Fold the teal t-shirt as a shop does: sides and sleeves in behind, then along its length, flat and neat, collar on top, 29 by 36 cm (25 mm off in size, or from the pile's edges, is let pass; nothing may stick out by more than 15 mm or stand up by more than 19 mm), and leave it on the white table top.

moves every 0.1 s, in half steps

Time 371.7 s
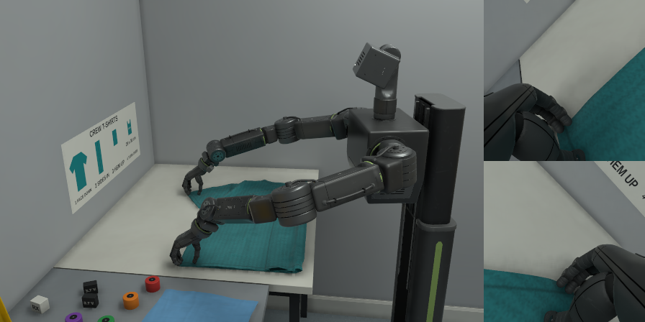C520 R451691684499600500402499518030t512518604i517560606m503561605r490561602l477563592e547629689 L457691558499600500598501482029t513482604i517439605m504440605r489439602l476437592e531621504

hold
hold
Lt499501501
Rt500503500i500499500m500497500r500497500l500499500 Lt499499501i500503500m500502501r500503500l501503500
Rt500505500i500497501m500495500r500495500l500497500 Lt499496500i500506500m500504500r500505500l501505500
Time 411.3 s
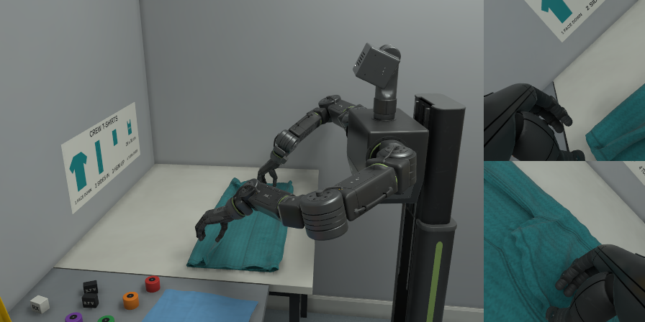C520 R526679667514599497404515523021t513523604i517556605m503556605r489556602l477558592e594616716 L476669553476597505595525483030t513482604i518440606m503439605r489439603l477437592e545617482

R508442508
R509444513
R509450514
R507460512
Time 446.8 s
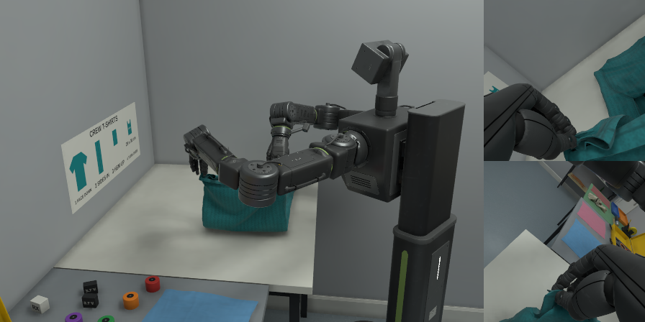C520 R532639598500600500475500403000t512542601i519549606m503545604r489541602l477542592e582614676 L470639606498598520508520402000t512464604i517455605m504455606r489461602l477460592e511611513

hold
hold
hold
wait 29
R505490505498500501500 L505488505
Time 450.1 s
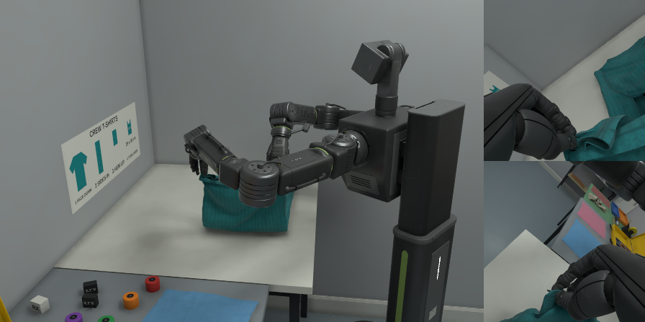C520 R532639598500600500475500403000t512542601i519549606m503545604r489541602l477542592e582614676 L470639606498598520509520403000t512464604i517455605m504455606r489461602l477460592e511611513

R505480512e507482512 L505478512502500500500
R509468523493502502500e515470524 L509464523504500501500
R511458531491504502500e525458533 L510452533504500501500e491494512
R512448542487504503500e535452543 L514440545506500501500
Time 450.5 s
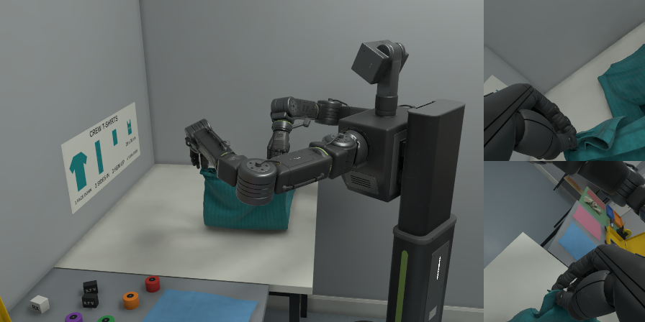C520 R533635601499600497475497403000t512542601i519549606m503545604r489541602l477542592e584611679 L471634609498598522509522403000t512464604i517455605m504455606r489461602l477460592e510610515

R515442551486504505500e542446547 L514432553506500501500
R515438557485504505500e546458548 L516432561508500500500
R516440561485504505500 L517432566508500500500
R517444566485504505500 L519436568510500500500
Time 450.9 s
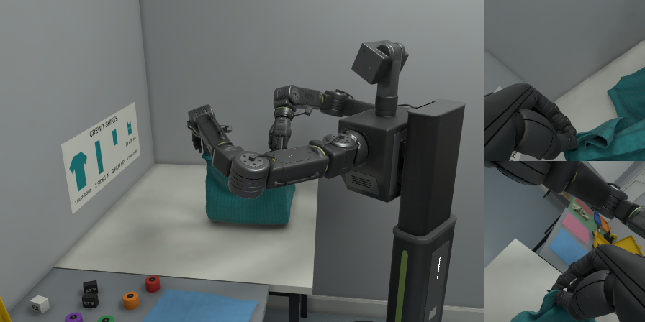C520 R535624610496599488472488405000t512542601i519549606m503545604r489541602l477542592e591604687 L472623620498597526509526404000t512464604i517455605m504455606r489461602l477460592e505608521

R519448568484504506500 L520442571508500502500
R520452571484506506500 L520446573508500502500
R521454575484506506500 L521448577
R522458579485508505500 L522452581
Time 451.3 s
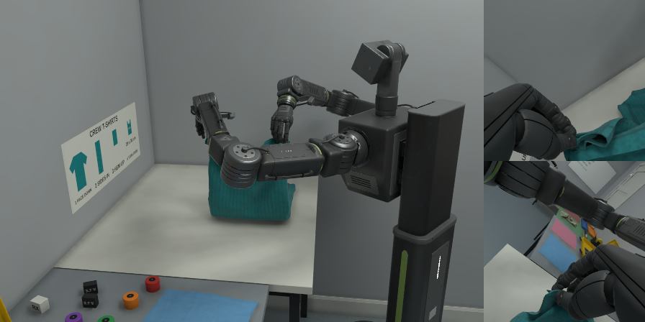C520 R537617622493598480470478407000t512541601i519549606m503545604r489541602l477542592e598605695 L475614632497596529509529405000t512464604i517455605m504455606r489461602l477460592e500605530

R522464581485508505500 L523458586
R520478579487508503500 L521474585500500500500
R519496576493506502500e548518530 L522492581e481478571
R518518570498506500500 L521518577498500501500e485486564
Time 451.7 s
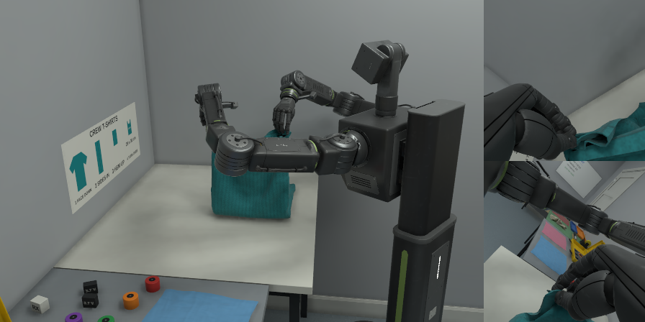C520 R539614634490596473467472410000t512541601i519549606m503545604r489541602l477542592e606609700 L477611645498596529509529405000t512464604i517455605m504455606r489461602l477460592e496601541

R517538568502506499500 L518540572496500501500e488490559
R518558564504506499500 L519558568496500501500
R518570564504506499500 L517570568496500501500
R518574564505504497500 L517574566496500501500
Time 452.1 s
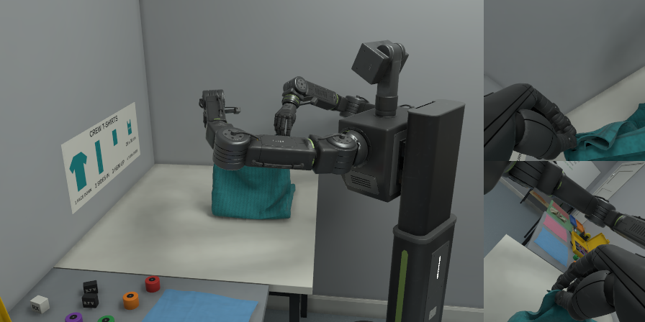C520 R541621644490596475464473411000t512541601i519549606m503545604r489541602l477542592e614614704 L479618655498596526509526404000t512464604i517455605m504455606r489461602l477460592e494600550

R516572561507504498500e543522517 L517574566496500501500
R516568561507502496500e543504517 L519570566496500499500
R516566561509502496500 L517568566496500499500e495516565
R516564561509502496500 L518568564496500499500e498510569
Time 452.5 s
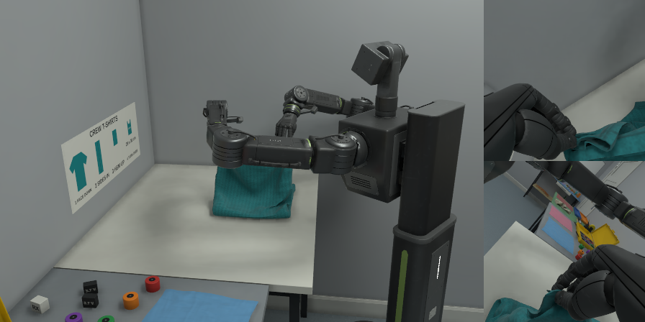C520 R543633654491597479462477410000t512541601i519549606m503545604r489541602l477542592e620616707 L481630666498597523509524403000t512464604i517455605m504455606r489461602l477460592e493603560

R516562561511500497500e529508507 L518564564496500501500e501512566
R516560555509500496500e525504506 L517562558496500501500e503516566
R513552548509500496500e521502505 L515552551496500501500
R511542538e516504504 L511542540
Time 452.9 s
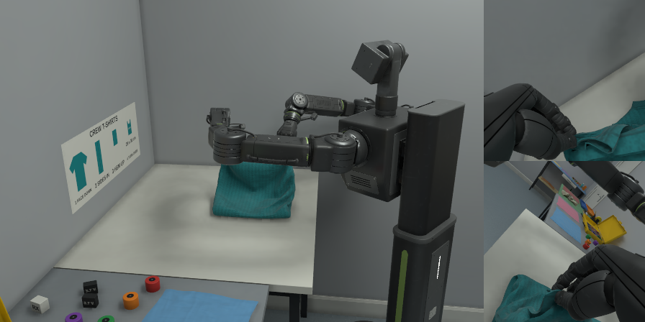C520 R545644664493598484461483409000t512542601i519549606m503545604r489541602l477542592e625617709 L483642676498598520508521402000t512464604i517455605m504455606r489461602l477460592e493605569

R509530529507500498500 L509532529
R506518516
L504508507
hold
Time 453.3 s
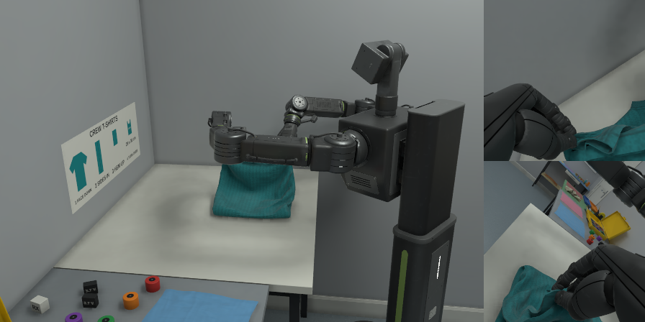C520 R545647667494599486461485409000t512542601i519549606m503545604r489541602l477542592e626618709 L484645679498598520508520402000t512464604i517455605m504455606r489461602l477460592e493606573

hold
hold
hold
L502498500
L504498501
hold
L504498501
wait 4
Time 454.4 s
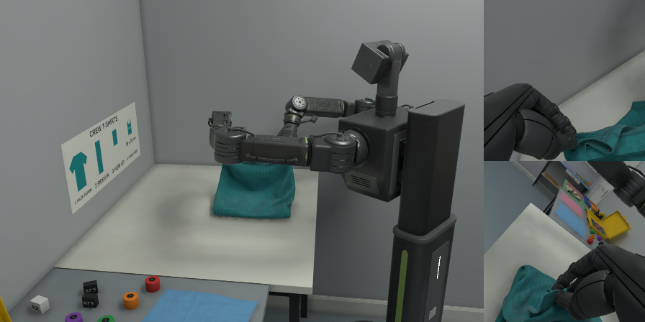C520 R545647667494599486461485409000t512542601i519549606m503545604r489541602l477542592e626618709 L484645680498598520508520402000t512464604i517455605m504455606r489461602l477460592e493606574

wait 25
R503506505 L503504505498500500500
R505512512 L505512512
R507522520502500499500 L507522520
R508530529504500499500 L509530529498500501500
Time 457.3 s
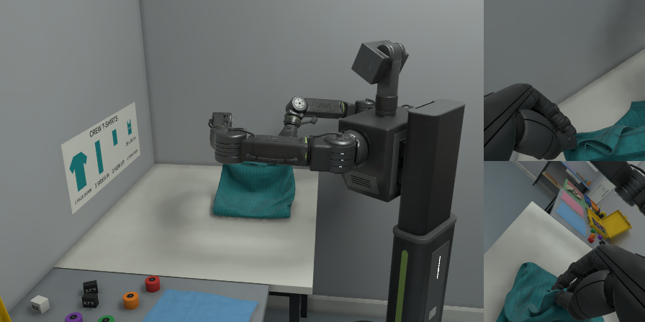C520 R546649669494599487461486409000t512542601i519549606m503545604r489541602l477542592e627619709 L484647682499598519508519402000t512464604i517455605m504455606r489461602l477460592e493607576

R510540535507500498500e506502501 L510540537
R511546542507498498500e510496502 L512550544498500501500
R512550546507498498500e508498502 L513554548496500499500
R511552548507498498500e504504501 L513556550
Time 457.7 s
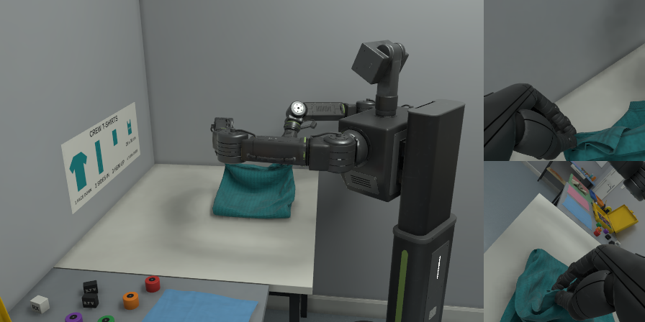C520 R547657676496599490462489408000t512542601i519549606m503545604r489541602l477542592e628619709 L485655689499598517508517402000t512464604i517455605m504455606r489461602l477460592e495610583

R514554546507498498500 L513558550496498501500
R514554546507498498500 L513558550
R513554548507500498500 L513558548498500501500
R511554548507498498500e499510498 L513556548498500501500
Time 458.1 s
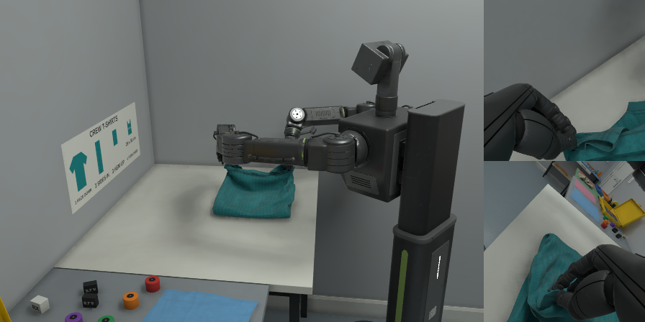C520 R549666684497600493462493408000t512542601i519549606m503545604r489541602l477542592e630621709 L487665697499599515508515402000t512464604i517455605m504455606r489461602l477460592e498615593

R511556548507498498500e494502499 L513558548
R511554548507498498500e492502498 L515558549498500500500
R511554548507498498500 L515558549498500500500
R512554546507498498500 L515556549
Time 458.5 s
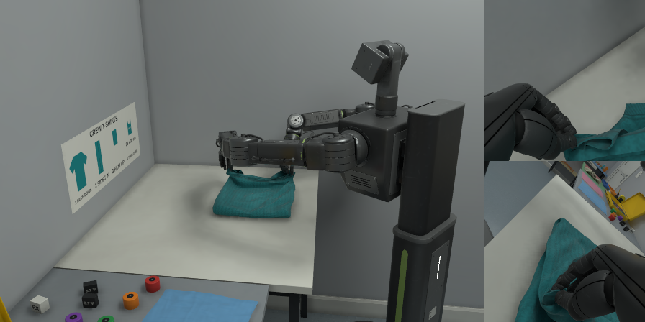C520 R550675692499600496463496407000t512542601i519549606m503545604r489541602l477542592e629622709 L489674706499599514508514401000t512464604i517455605m504455606r489461602l477460592e503620603

R511550542507496498500 L512552544498498501500
R508544537 L511544540498498501500
R508534529504498499500e486506497 L509536529
R505526522 L507526520
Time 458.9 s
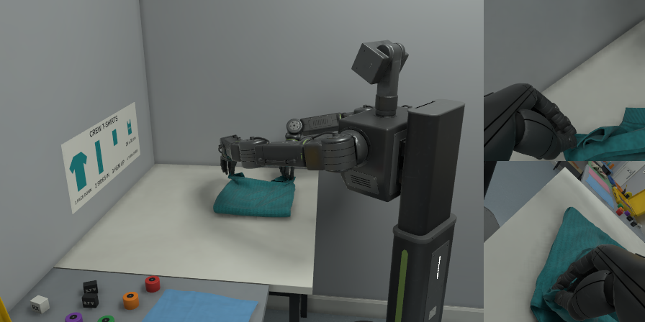C520 R551682698500600499465499406000t512542601i519549606m503545604r489541602l477542592e628625708 L490681712499599512509512401000t512464604i517455605m504455606r489461602l477460592e511626613

R505514514 L505516512500500500500
hold
R502502500502500500500
L503500497
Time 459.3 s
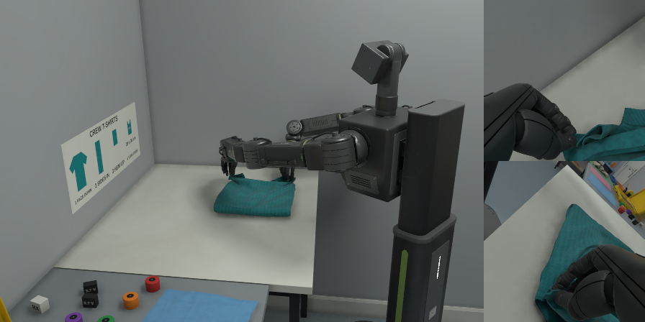C520 R551683700500600500465499406000t512542601i519549606m503545604r489541602l477542592e628625708 L490683714499599512509512401000t512464604i517455605m504455606r489461602l477460592e515627616

hold
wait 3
L503498495
L502498492
hold
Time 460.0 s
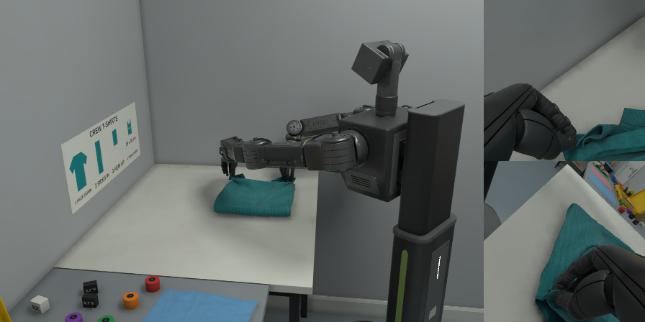C520 R551683700500600500465500406000t512542601i519549606m503545604r489541602l477542592e628625708 L490683713499599512509512401000t512464604i517455605m504455606r489461602l477460592e514627616

L501496494
hold
hold
L503498497
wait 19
Rt504521487i497479491m501493497 Lt505471483i500517492m500510495r500499500l500499500
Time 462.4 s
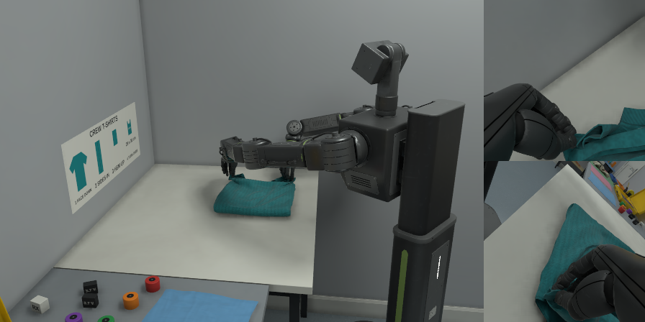C520 R551683700500600500465500406000t512542601i519549606m503545604r489541602l477542592e628625708 L490683713499599512509512401000t512464604i517455605m504455606r489461602l477460592e514627615

Rt502509495i498489495m501500499r500506501l498506500 Lt503483491i500508496m500502497r500493501l499494501
Rt501489502i498503499m501510501r499515501l498514501 Lt501505499i501493499m500491499r499483502l498485501
Rt500477503i499511499m501514501r500515500l499517500 Lt501518501i501486500m500487500r499481500l500479500
Rt500474504i498511499m501514501r500516500l501512500 Lt501520501i501485500m500487500r500487500
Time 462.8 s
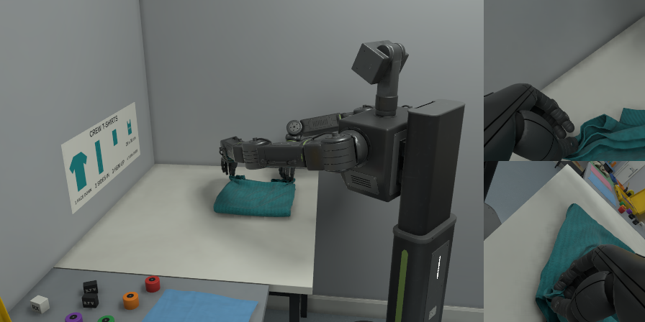C520 R551683700500600500465500406014t513529604i518555605m504555605r489554603l475556593e628625708 L490683713499599512509512401014t513472604i517446605m504446605r488445603l475443593e514627615

Rt500481502r501508499l501506499 Lm500490501r501494498l501492499
Rt500493500m500504500r501505499l501505499 Lt500506500i500496500m500495500r501496499l501497499
Rt500499500i500501500
Rr500501500
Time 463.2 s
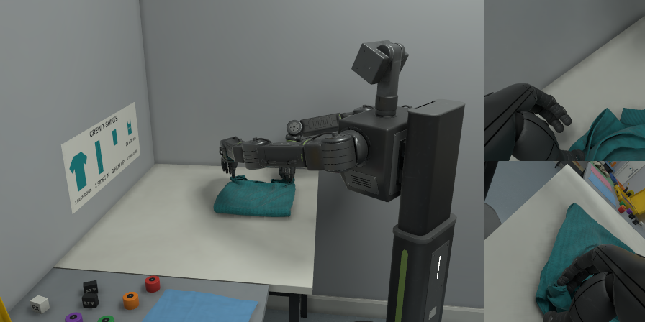C520 R551683700500600500465500406032t513517604i517561605m504561605r490561602l477562592e628625708 L490683713499599512509512401031t513482604i518439605m504439605r489440602l477438592e514627615

Rt500501500 Lr500499500
Ri500499500
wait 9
R500490498 L503490497
R500480498 L503480497
R500468498e495476503 L501468494
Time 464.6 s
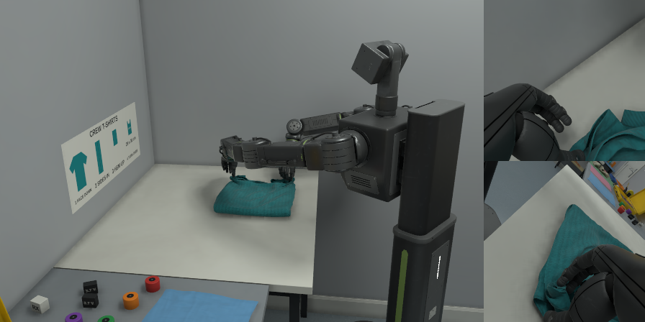C520 R551682700499600500465500406030t513518604i517560605m504561605r489561602l477563592e628624709 L490682713499599512509512401030t513482604i517439605m504439605r489439602l477438592e514627615

R501460496e493466504 L501458494
R498454489e493462504 L503452486498500500500
R494452480 L504450476
R489454471 L503454464
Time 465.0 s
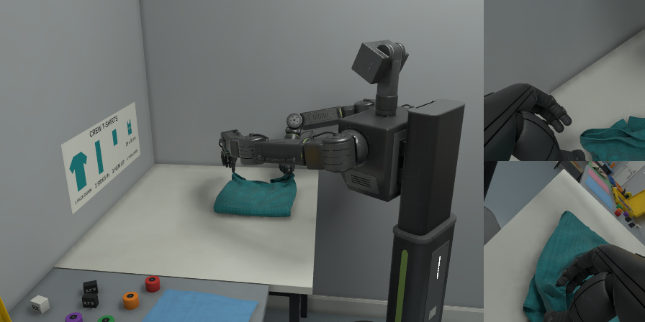C520 R551675698499600500465500406030t513518604i517560605m504561605r489561602l477563592e628619709 L490675711499599511509511401030t513482604i517439605m504439605r489439602l477438592e510623612

R484462463 L504460458498500500500e461464456
R485472461 L504470458498500500500
R488480466 L503480462
R493488478 L505488472
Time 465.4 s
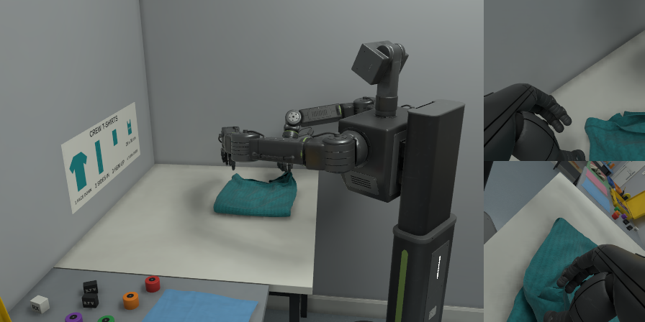C520 R548670693500600500465500406030t513518604i517560605m504561605r489561602l477563592e627616709 L491670705499599511509511401030t513482604i517439605m504439605r489439602l477438592e504617605

L504492484498500500500
hold
R501498496 L503498497
hold
hold
